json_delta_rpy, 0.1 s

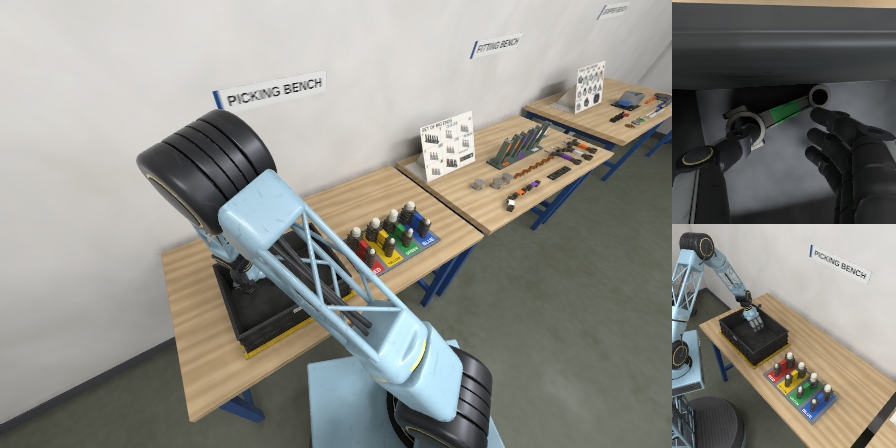R 546 410 817, 22 -5 -98, 28 -95 12, 64, tips 0 -45 176, 30 43 178, 0 42 178, -30 43 178. Base. Camera 19 192 1668, 67 -10 -73, -15 -99 0

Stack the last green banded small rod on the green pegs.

{"arm": {"position": {"x": -5.8, "y": -6.4, "z": -0.2}}}
